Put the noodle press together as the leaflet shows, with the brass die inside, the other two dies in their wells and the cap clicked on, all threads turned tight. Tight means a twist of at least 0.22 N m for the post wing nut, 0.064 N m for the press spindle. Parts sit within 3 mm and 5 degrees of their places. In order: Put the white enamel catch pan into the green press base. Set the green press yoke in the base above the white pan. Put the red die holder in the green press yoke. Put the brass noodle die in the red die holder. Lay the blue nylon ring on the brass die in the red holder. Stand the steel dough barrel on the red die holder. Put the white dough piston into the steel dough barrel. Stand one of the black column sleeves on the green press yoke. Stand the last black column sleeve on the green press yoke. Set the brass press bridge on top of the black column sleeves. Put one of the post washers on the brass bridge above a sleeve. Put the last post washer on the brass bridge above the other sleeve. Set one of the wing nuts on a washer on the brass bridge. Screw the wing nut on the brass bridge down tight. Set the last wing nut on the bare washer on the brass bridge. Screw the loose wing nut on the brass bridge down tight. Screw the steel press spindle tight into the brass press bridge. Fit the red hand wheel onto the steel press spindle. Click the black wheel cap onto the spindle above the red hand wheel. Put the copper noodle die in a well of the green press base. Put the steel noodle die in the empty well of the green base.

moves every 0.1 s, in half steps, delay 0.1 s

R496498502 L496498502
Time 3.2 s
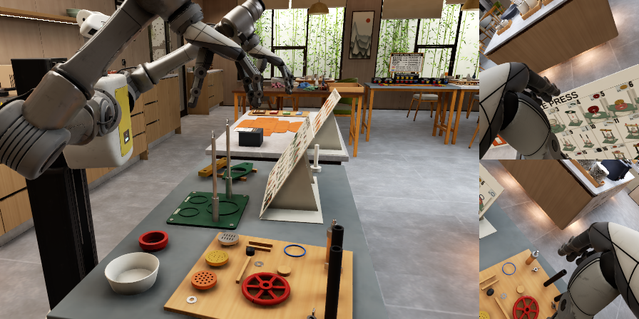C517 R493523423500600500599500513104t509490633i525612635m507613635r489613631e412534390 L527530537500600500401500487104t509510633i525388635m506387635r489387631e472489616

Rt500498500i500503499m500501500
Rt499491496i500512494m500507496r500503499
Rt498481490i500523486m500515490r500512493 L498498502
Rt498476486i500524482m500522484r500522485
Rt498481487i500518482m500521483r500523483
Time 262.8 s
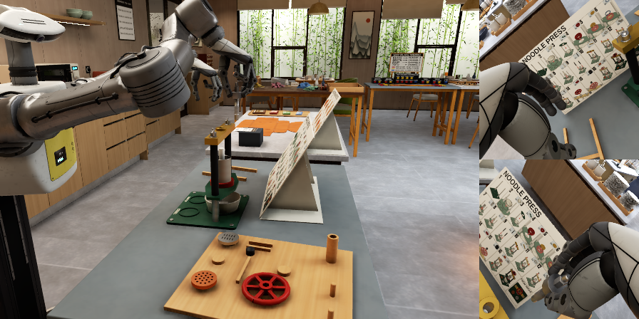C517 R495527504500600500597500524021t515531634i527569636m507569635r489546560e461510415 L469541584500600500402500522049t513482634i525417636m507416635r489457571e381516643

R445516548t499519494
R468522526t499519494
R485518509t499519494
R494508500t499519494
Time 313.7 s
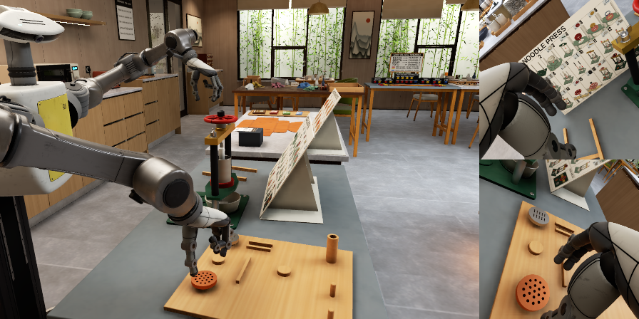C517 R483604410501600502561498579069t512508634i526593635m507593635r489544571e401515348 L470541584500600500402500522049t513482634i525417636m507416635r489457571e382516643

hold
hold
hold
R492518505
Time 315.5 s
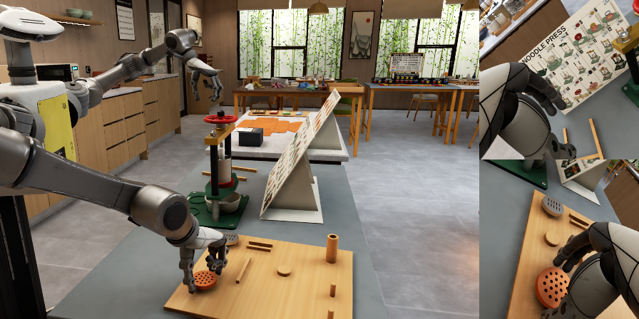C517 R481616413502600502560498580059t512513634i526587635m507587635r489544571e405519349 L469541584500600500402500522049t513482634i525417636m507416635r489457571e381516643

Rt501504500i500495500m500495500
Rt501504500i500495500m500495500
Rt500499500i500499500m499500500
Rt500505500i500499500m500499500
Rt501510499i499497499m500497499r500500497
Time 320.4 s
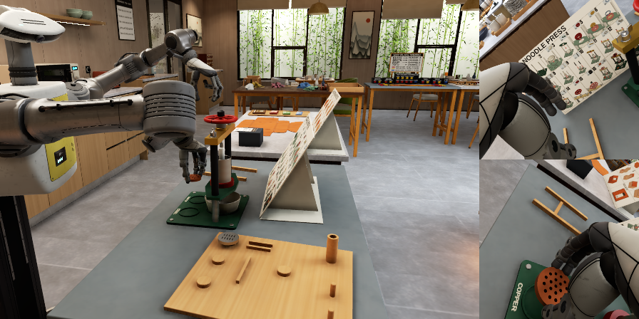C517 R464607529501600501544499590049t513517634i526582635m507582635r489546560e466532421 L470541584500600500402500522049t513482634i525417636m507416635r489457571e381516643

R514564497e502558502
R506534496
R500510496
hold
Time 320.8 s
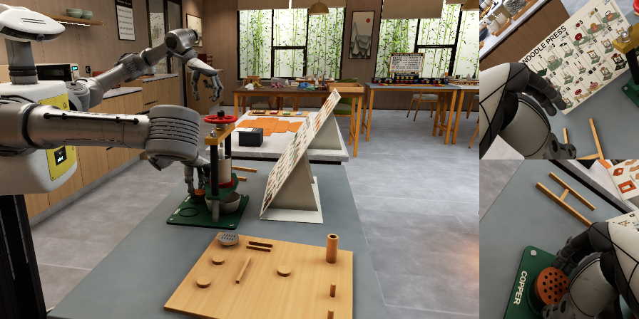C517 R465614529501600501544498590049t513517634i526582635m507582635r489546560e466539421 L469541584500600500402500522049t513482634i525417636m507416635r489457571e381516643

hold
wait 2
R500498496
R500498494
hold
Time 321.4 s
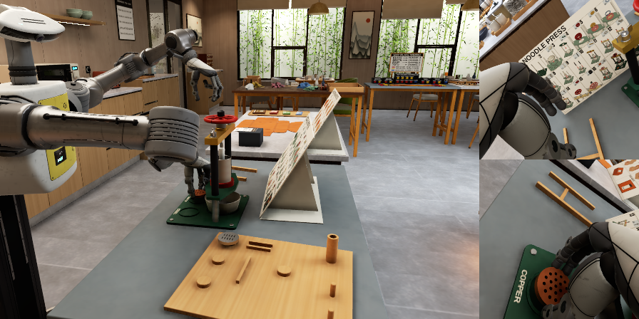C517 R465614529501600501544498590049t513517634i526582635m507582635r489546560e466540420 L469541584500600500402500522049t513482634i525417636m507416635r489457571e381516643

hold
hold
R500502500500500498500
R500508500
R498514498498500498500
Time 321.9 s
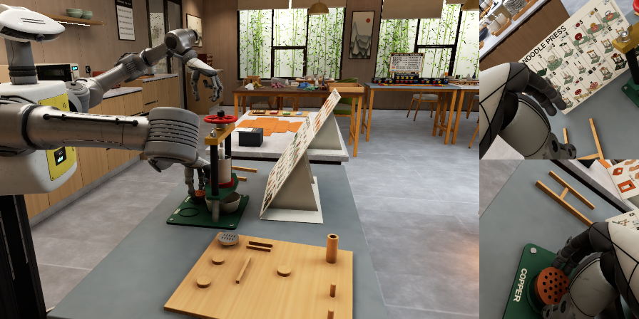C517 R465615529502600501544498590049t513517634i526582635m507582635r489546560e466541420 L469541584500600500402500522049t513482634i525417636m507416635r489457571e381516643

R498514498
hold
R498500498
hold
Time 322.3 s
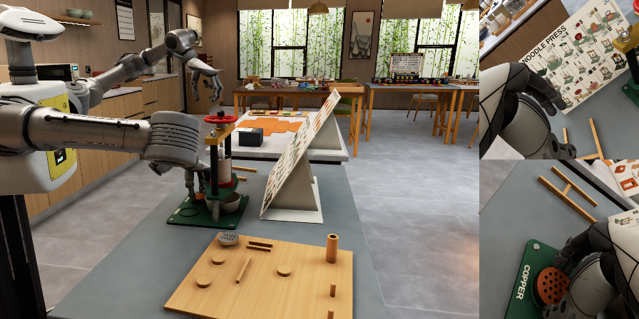C517 R465617529503600500544499590049t513517634i526582635m507582635r489546560e466542421 L469541584500600500402500522049t513482634i525417636m507416635r489457571e381516643

hold
Rt502510499i499496500m500496499
R500498498t501503500i500498500m500498500
Rt500499500i500501500m500501500
R498498498
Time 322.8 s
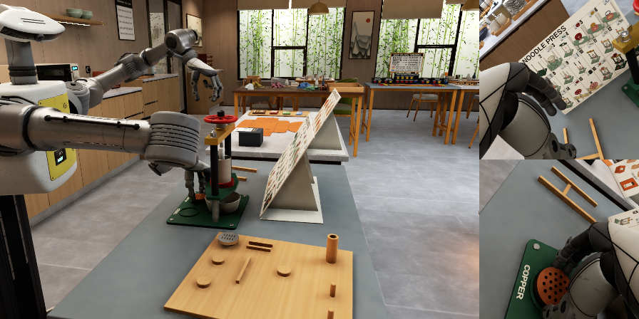C517 R465617529503600500544499590052t513515634i526583636m507583635r489546560e466542421 L469541584500600500402500522049t513482634i525417636m507416635r489457571e381516643

Ri500501500m500501500
Rt500498500i500503500m500503500r500499502
Rt499495500i500506500m500506500r500499506
Rt499495500i500507500m500507500r500497507
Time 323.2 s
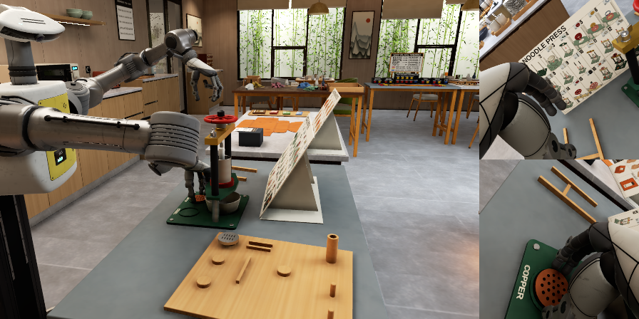C517 R465617529503600500544499590056t513514634i526586636m507586635r489545563e466542421 L469541584500600500402500522049t513482634i525417636m507416635r489457571e381516643

Rm500505500r500498507
Rr500499505
hold
hold
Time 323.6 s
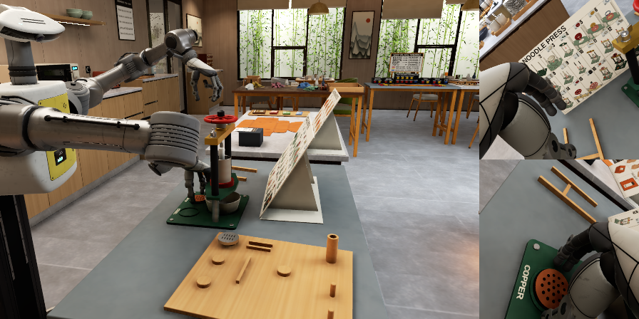C517 R465617529503600500544499590064t512510634i526591636m507591635r489543571e466542421 L469541584500600500402500522049t513482634i525417636m507416635r489457571e381516643

Rr500500501
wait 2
R498476498t500498500i499503500m500503500
R494450498
R484422497i500502500e500436496
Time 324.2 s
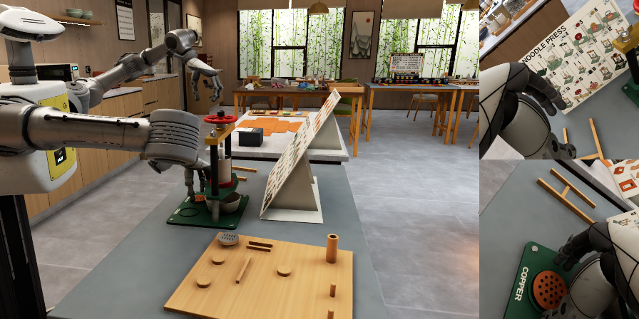C517 R465612529503600500544498590068t512509634i525593636m507593635r489543571e466538421 L470541584500600500402500522049t513482634i525417636m507416635r489457571e381516643

R474406496e496418498
R469396492500498500500e491408491
R469392488e485406487
R471390484e479404483
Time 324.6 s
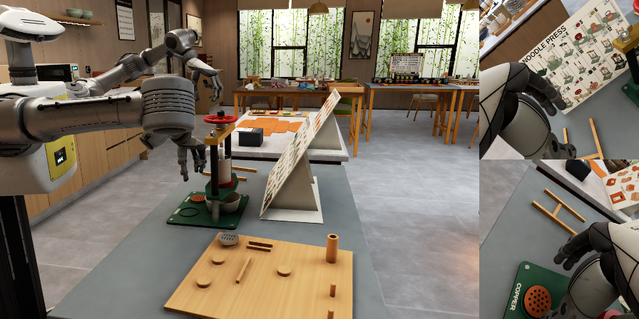C517 R459591528503600501544498590069t512509634i526593636m507594635r489543571e464520419 L469541584500600500402500522049t513482634i525417636m507416635r489457571e381516643

R473392480e471402482
R476392474500498502500e464406468
R480394467e457412459
R485396457e449416451
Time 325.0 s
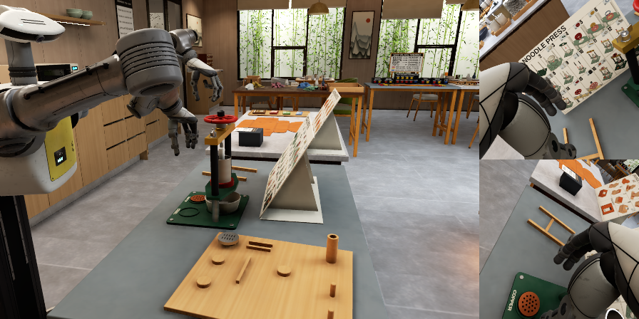C517 R454565522502600502543498590069t512509634i526593636m507594635r489543571e457500412 L469541584500600500402500522049t513482634i525417636m507416635r489457571e381516643

R492400446498498500500
R502408436
R511418425500498502500
R522430414500498502500
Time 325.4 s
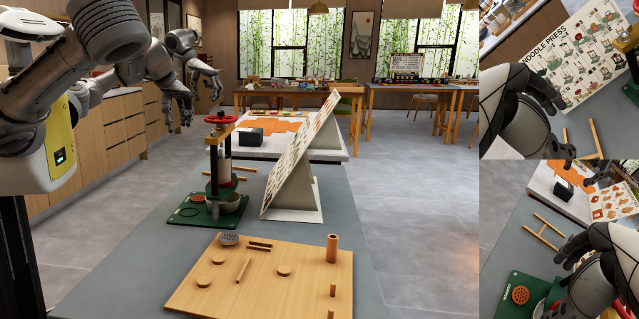C517 R455549510502600502542498591069t512509634i526593636m507594635r489543571e444488397 L469541584500600500402500522049t513482634i525417636m507416635r489457571e381516643

R532442408
R537458403498498500500e445504424
R543472401e449514429
R549488400498498502500e455524435
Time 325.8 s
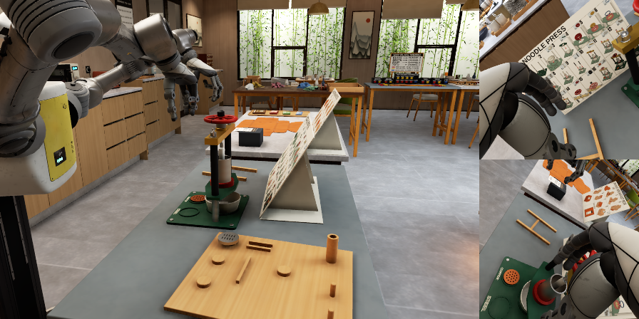C517 R462539490502600502541498591069t512509634i526593636m507594635r489543571e431489379 L469541584500600500402500522049t513482634i525417636m507416635r489457571e381516643

R553502400e462530442
R555518404e468534450
R556534410e477536459
R555552420500498500500e486536469
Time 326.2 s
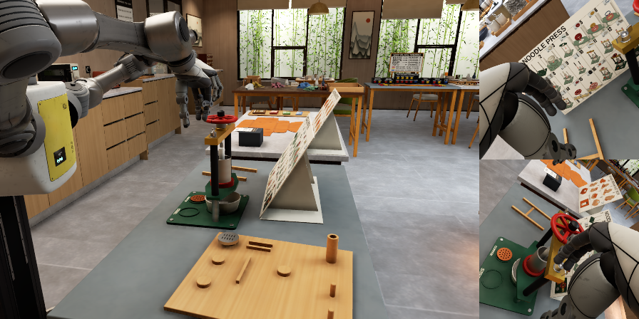C517 R474543469501600502540498592069t512509634i526593636m507594635r489543571e423496367 L469541584500600500402500522049t513482634i525417636m507416635r489457571e381516643

R551566432
R546580447
R543590459
R538596469498498500500
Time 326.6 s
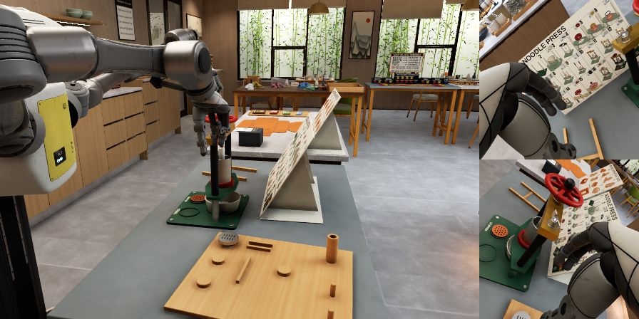C517 R486563457500600502539498592069t512509634i526593636m507594635r489543571e423504363 L469541584500600500402500522049t513482634i525417636m507416635r489457571e381516643

R533600480e526534504
R527604488e529534508
R526604494e533540510
R522606500e535546512
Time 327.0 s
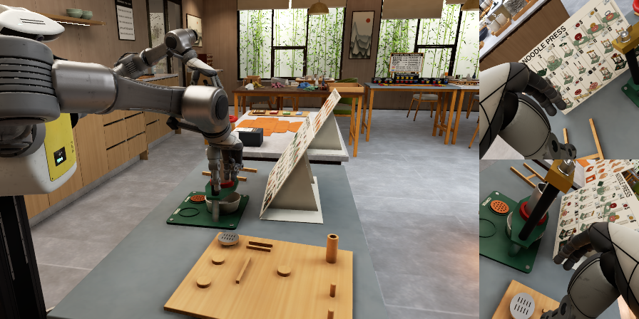C517 R492583454500600501538499593069t512509634i526593636m507594635r489543571e429512364 L469541584500600500402500522049t513482634i525417636m507416635r489457571e381516643

R518604505e537548515
R512588505e531538516
R506566504
R502534504
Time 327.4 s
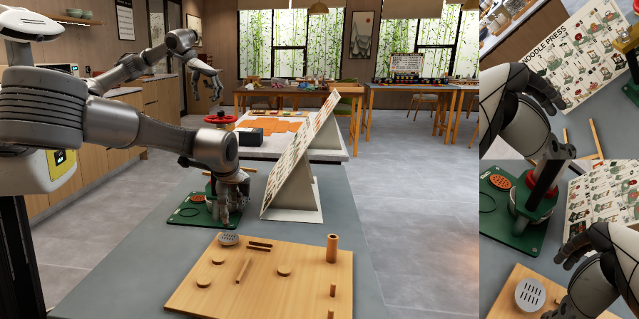C517 R495603455500600501538499593069t512509634i526593636m507594635r489543571e435520367 L470541584500600500402500522049t513482634i525417636m507416635r489457571e381516643

hold
R498498500
hold
hold
hold
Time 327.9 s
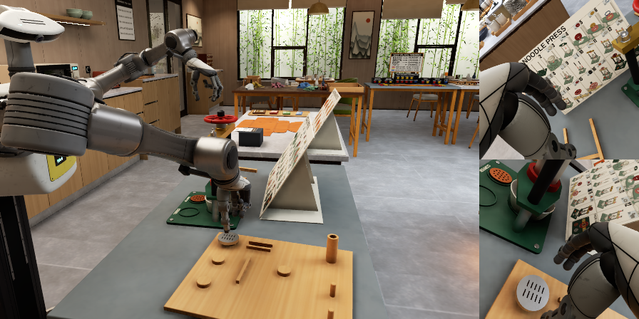C517 R496603455500600501538499592069t512509634i526593636m507594635r489543571e435521367 L470541584500600500402500522049t513482634i525417636m507416635r489457571e381516643

hold
R496498502
hold
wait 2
R492520501
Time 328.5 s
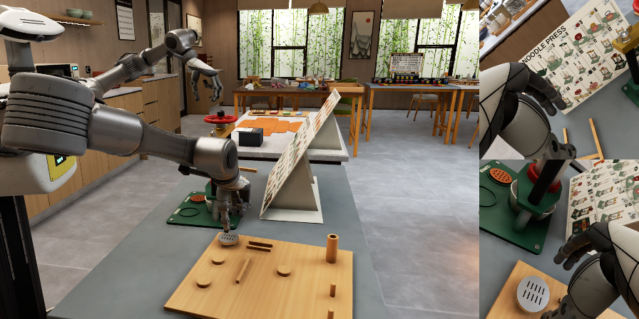C517 R495603455500600501538499592069t512509634i526593636m507594635r489543571e435521367 L469541584500600500402500522049t513482634i525417636m507416635r489457571e381516643

R486542503
R486548505
R488544503502500498500
R492534501
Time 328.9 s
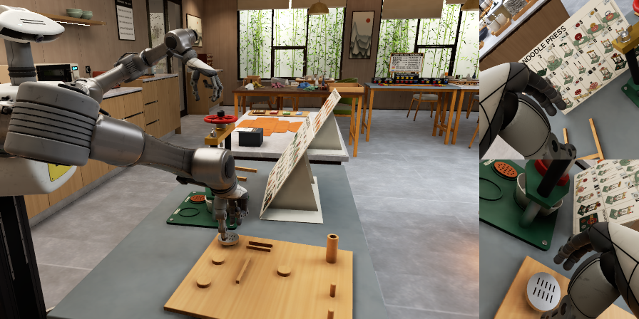C517 R493612456500600501538499592069t512509634i526593636m507594635r489543571e437526367 L470541584500600500402500522049t513482634i525417636m507416635r489457571e381516643

R496522500
R498510500500500500500
hold
hold
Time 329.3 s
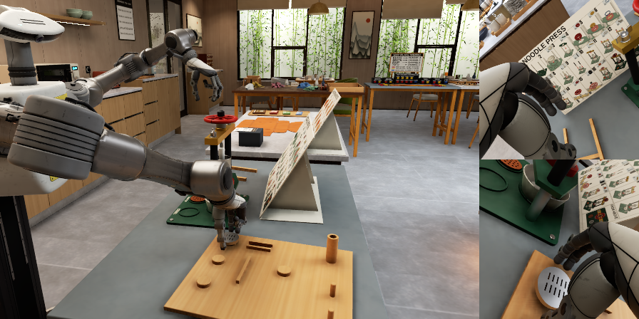C517 R493616456501600502538498593069t512509634i526593636m507594635r489543571e437528367 L470541584500600500402500522049t513482634i525417636m507416635r489457571e381516643

Rt500501500i500499500m500498500
Rt501504500i500495500m500495500
hold
Rt501504500i500495500m500495500
Rt501504500i500495500m500495500
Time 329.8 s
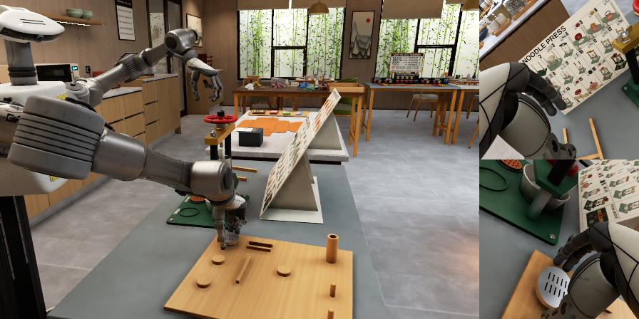C517 R493616456501600502538498593061t512512634i526589636m507589635r489543571e437528367 L469541584500600500402500522049t513482634i525417636m507416635r489457571e381516643

Rt501504500i500495500m500495500
Rt501504500i500495500m500495500
Rt501504500i500495500m500495500
Rt500499500i500499500m500499500
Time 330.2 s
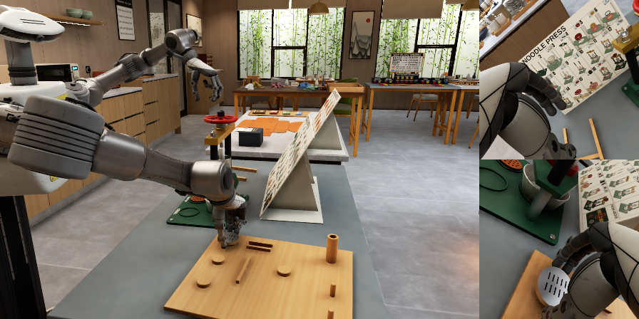C517 R493616456501600502538498593051t513515634i526582636m507583636r489543571e437528367 L469541584500600500402500522049t513482634i525417636m507416635r489457571e381516643

Rt500505499i499498499m500498499r500500499
Rt501510499i499497499m500497499r500500497
Rt501513498i499495499m500495498
Rt501512499r500500497
Rt501512499i500493500m500493499r500500497
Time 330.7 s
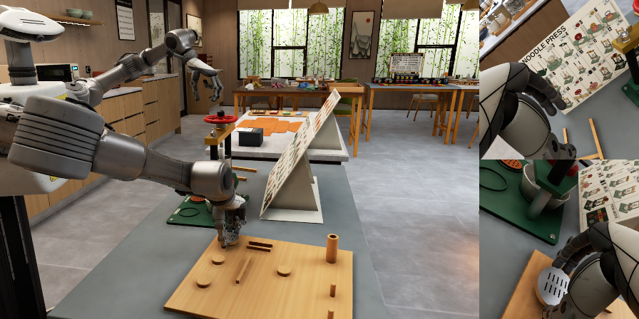C517 R493616456501600502538498593050t513517634i525582635m507583635r489543568e437528367 L470541584500600500402500522049t513482634i525417636m507416635r489457571e381516643

Rt500512499r500500497
Rt500512499r500500497
Rt500512499i499494499r500501497
R498496498t500512499r500501497
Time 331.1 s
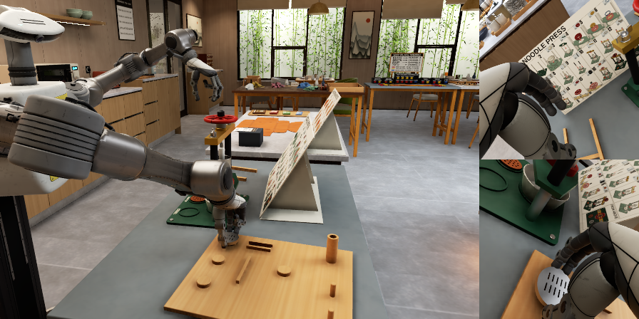C517 R493616456501600502538498593050t513517634i526582636m507582636r489544564e437528367 L469541584500600500402500522049t513482634i525417636m507416635r489457571e381516643

R494482496t500512498r500501497
R485464491500498500500t501513498m499494498r500501498
R461452481500496500500t501513498
R432452473500494500500t500512498r500502499
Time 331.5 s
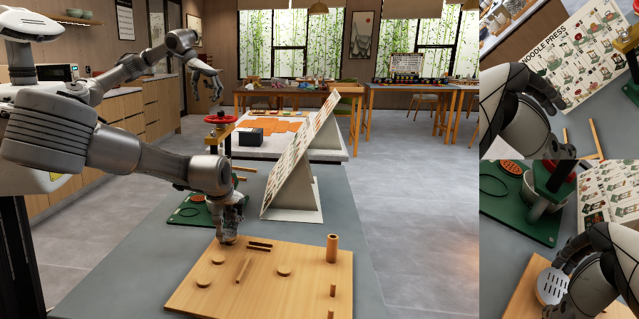C517 R489610454501600502537498593049t513517634i526582636m507582635r489545561e433524364 L470541584500600500402500522049t513482634i525417636m507416635r489457571e381516643

R413460482500492500500t500512499e450470467
R404474505500490500500t500512498e462480477
R408492538500488502500t500513498m500495499
R416508566500486502500t500513498
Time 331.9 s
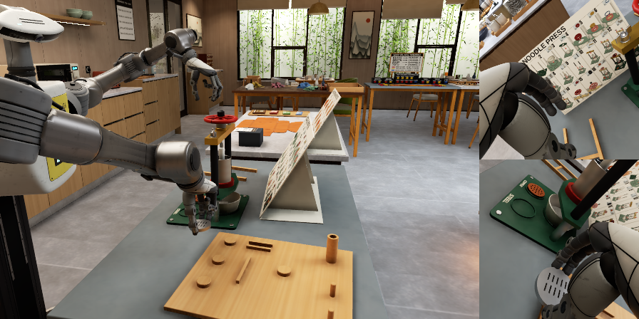C517 R470604455501600502530498595049t513516634i526582636m506582635r489547560e425521359 L469540584500600500402500522049t513482634i525417636m507416635r489457571e381516643

R432516585500488502500t500512499
R442516594500490502500t500512499
R455514601500490500500t500512499
R469508606502490500500t500512498
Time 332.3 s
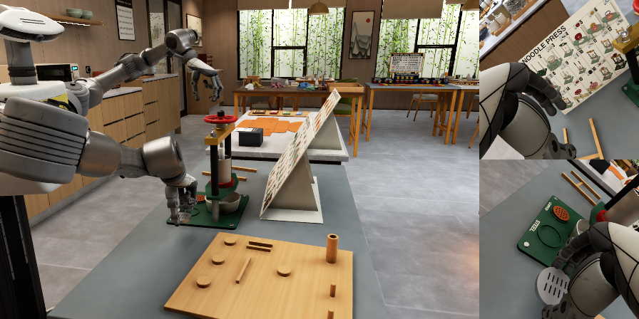C517 R457608478501600501521499598050t513516634i526582636m507582635r489547560e437532367 L470541584500600500402500522049t513482634i525417636m507416635r489457571e382516643

R487498607t500512498
R501490606t500512498e572530589
R511494595t500512499e560520588
R517506577t499512499e545522573
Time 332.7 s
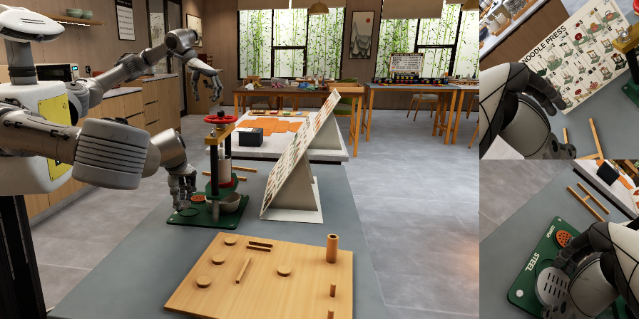C517 R458608498500600501520499598050t513517634i526582636m507582635r489547560e453539386 L470541584500600500402500522049t513482634i525417636m507416635r489457571e382516643

R513524545t499512499e525528544
R507534518t499512498
R502526500t499512498
Rt499512498
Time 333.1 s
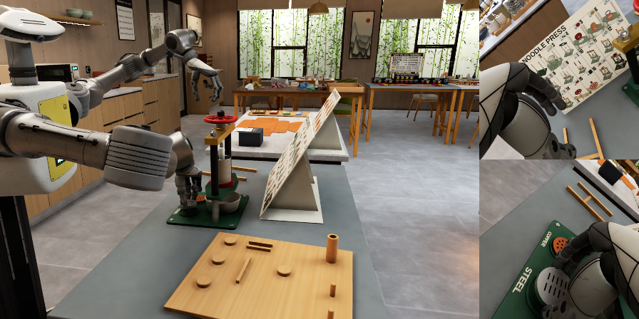C517 R460614504500600502520498598050t513517634i526582636m507582635r489547560e456544392 L470541584500600500402500522049t513482634i525417636m507416635r489457571e381516643

Rt499512498
Rt499512498
R500498500t499512499
R502504500t499512499
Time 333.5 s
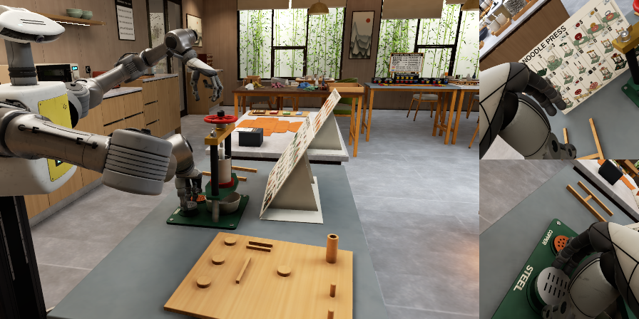C517 R460614504500600502520498598050t513517634i526582636m507582635r489547560e456545392 L469541584500600500402500522049t513482634i525417636m507416635r489457571e381516643

R502510498500500502500t499512499
R500512498t499512498
R500512498t499512498
R498508498t499512498
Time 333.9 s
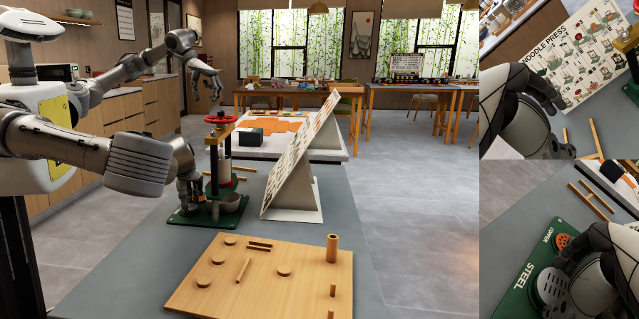C517 R461617505499600502520498598050t513517634i526582636m507582635r489547560e456547392 L469541584500600500402500522049t513482634i525417636m507416635r489457571e381516643

Rt499512498
Rt498512498
Rt498512498
Rt498512499
Rt498512499
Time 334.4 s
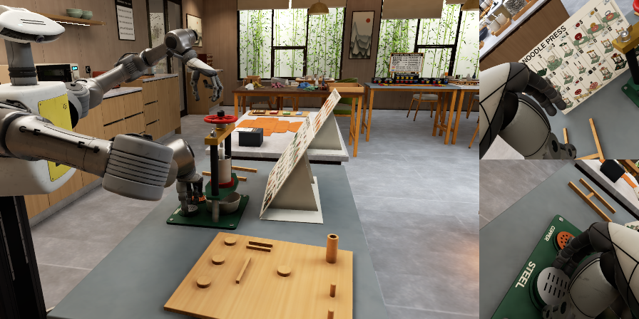C517 R460617505499600502520498598050t513516634i526582636m506582635r489547560e456547392 L469541584500600500402500522049t513482634i525417636m507416635r489457571e381516643

Rt498512498
R500498496t498512498
Rt498512498
Rt498512498
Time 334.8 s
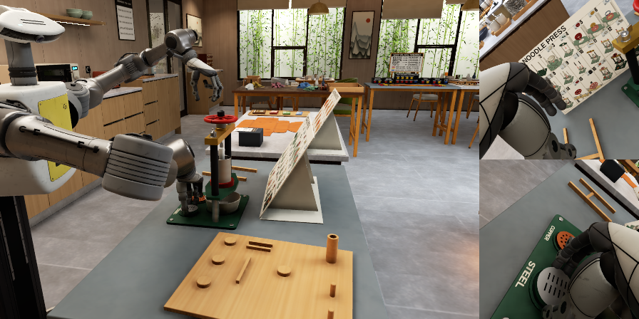C517 R461617504499600502520498598050t513516634i526582636m507582635r489547560e456547392 L469541584500600500402500522049t513482634i525417636m507416635r489457571e381516643

Rt498512498
Rt498512498
R498500498t499506500i500497500m500497500
Rt500500501i500499500m500499500
Rt500499500i500501500m500501500
hold
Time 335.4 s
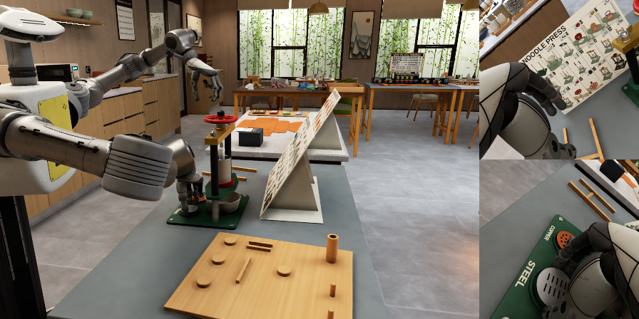C517 R461617504500600502520498598051t513515634i526582636m507582635r489547560e456547392 L469541584500600500402500522049t513482634i525417636m507416635r489457571e381516643

Rt500500499i500502500m500502500
Rt500498500i500502500m500503500
Rt499495500i500505500m500507500
Rt499495500i500508500m500510500r500498505
Rt500497500i500506500m500507500r500497507
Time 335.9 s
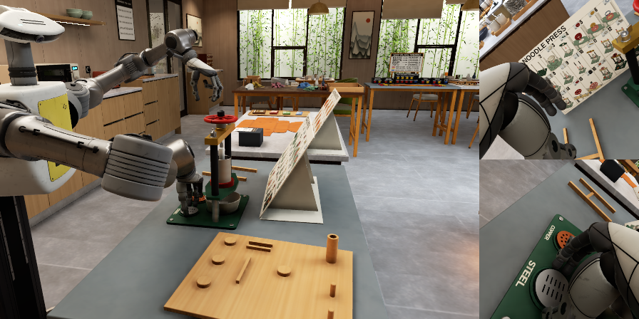C517 R461617504499600502520498598059t512512634i526586636m507588635r489547561e456547392 L469541584500600500402500522049t513482634i525417636m507416635r489457571e381516643

Rm500502500r500497507
Rr500499506
hold
hold
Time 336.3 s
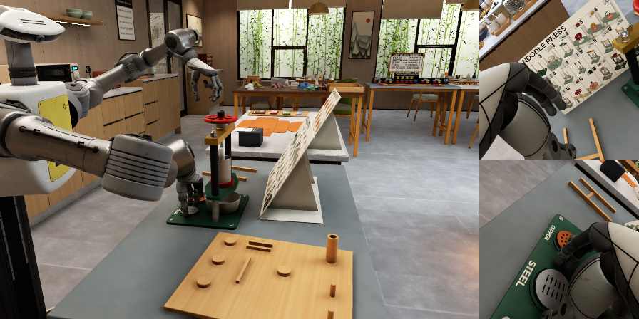C517 R461617504499600502520498598065t512510634i526591636m507592635r489543570e456547392 L469541584500600500402500522049t513482634i525417636m507416635r489457571e381516643

Rr500500501
hold
hold
R498482500
R496466502
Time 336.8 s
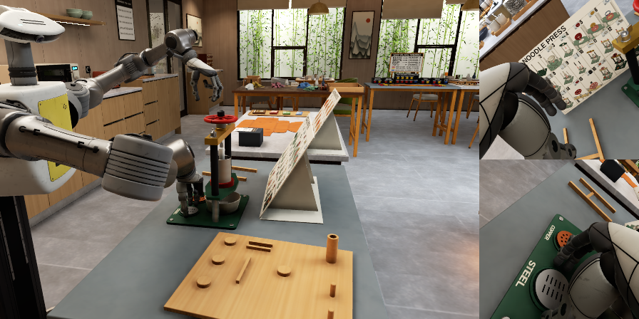C517 R461616504499600502520498598065t512510634i526591636m507592635r489543571e456546392 L470541584500600500402500522049t513482634i525417636m507416635r489457571e381516643

R485460519
R473462538
R462460555
R456456565
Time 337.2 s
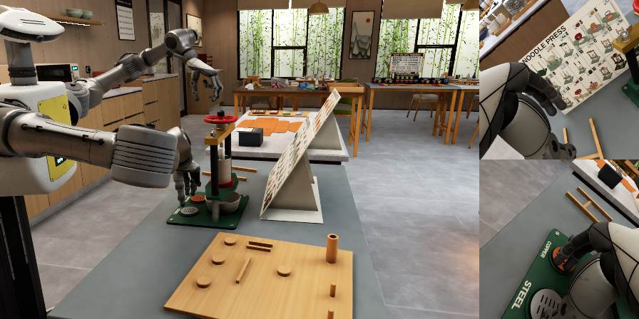C517 R456608512499600502520498598065t512510634i526591636m507592635r489543571e460543399 L469541584500600500402500522049t513482634i525417636m507416635r489457571e381516643

R451452570
R449450568e528476582
R444452562
R440456556
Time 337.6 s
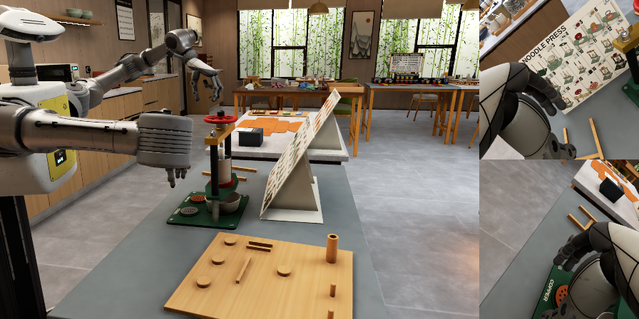C517 R444596528500600502520499598065t512510634i526591636m507592635r489543571e465539416 L469541585500600500402500522049t513482634i525417636m507416635r489457571e382516643

R445466546
R456476533
R473486516
hold
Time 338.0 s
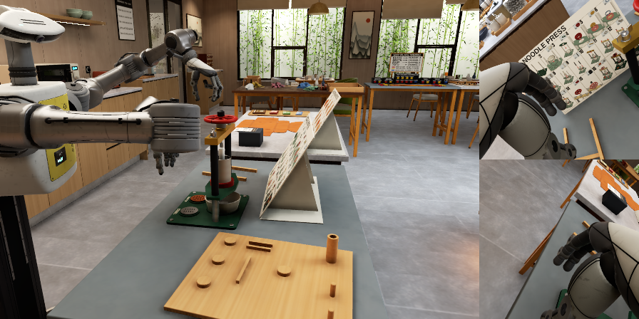C517 R436592535500600502520498598065t512510634i526591636m507592635r489543571e467537427 L469541585500600500402500522049t513482634i525417636m507416635r489457571e382516643

hold
hold
hold
hold
